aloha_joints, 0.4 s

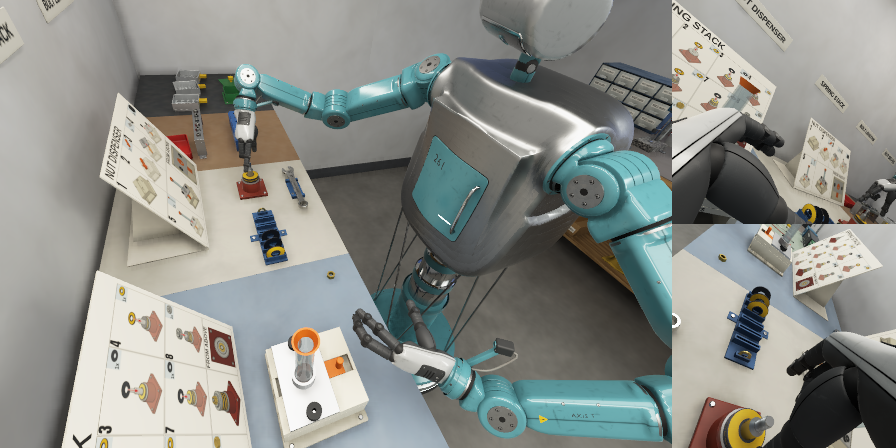R joints 52 36 -6 62 68 -100 -70, 540 -387 127, 0 0 -100, 38 92 0, 71, tips 15 -12 123, 15 104 124, 6 43 75. L joints -1 68 -31 106 17 38 112, 394 223 155, 3 -100 -6, -98 -2 -21, 96, tips 15 12 123, 21 -106 124, 4 -106 125. Torso joints 347. Base. Camera 631 441 641, -32 -65 -69, -93 36 10
[-0.011, 1.190, -0.543, 1.851, 0.296, 0.660, 1.956, 1.00, 0.015, 0.012, 0.123, 0.021, -0.106, 0.124, 0.004, -0.106, 0.125, 0.914, 0.632, -0.104, 1.083, 1.179, -1.747, -1.224, 0.74, 0.015, -0.012, 0.123, 0.015, 0.104, 0.124, 0.006, 0.043, 0.075, 0.347, 0.000, 0.000, 0.000]

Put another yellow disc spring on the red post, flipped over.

[-0.010, 1.190, -0.544, 1.850, 0.296, 0.660, 1.957, 1.00, 0.015, 0.012, 0.123, 0.021, -0.106, 0.124, 0.004, -0.106, 0.125, 0.717, 0.608, -0.074, 1.466, 1.055, -1.605, -0.918, 0.50, 0.015, 0.004, 0.123, 0.015, 0.086, 0.119, 0.006, 0.043, 0.075, 0.347, 0.000, 0.000, 0.000]
